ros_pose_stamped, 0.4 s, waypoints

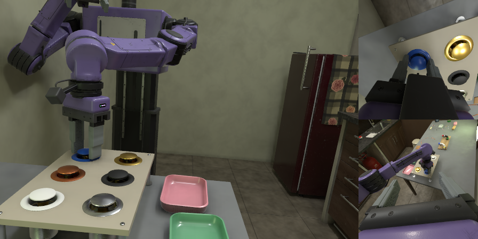R 401 2 435, 69 52 -50, 60 -80 0, 94. L 671 138 92, 0 0 -100, 35 94 0, 46. Camera 1216 423 316, -96 -14 -23, -17 98 8
right_pose: {position: {x: 0.4011, y: 0.0018, z: 0.4348}, orientation: {x: -0.821, y: -0.273, z: -0.476, w: 0.159}}
right_gripper: {position: 0.0940}
left_pose: {position: {x: 0.6715, y: 0.1381, z: 0.0918}, orientation: {x: 0.180, y: 0.984, z: 0.002, w: 0.000}}
left_gripper: {position: 0.0457}

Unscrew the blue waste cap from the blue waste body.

right_pose: {position: {x: 0.4012, y: 0.0020, z: 0.4349}, orientation: {x: -0.821, y: -0.273, z: -0.476, w: 0.159}}
left_pose: {position: {x: 0.6716, y: 0.1381, z: 0.0926}, orientation: {x: 0.184, y: 0.983, z: 0.002, w: 0.000}}
left_gripper: {position: 0.0235}
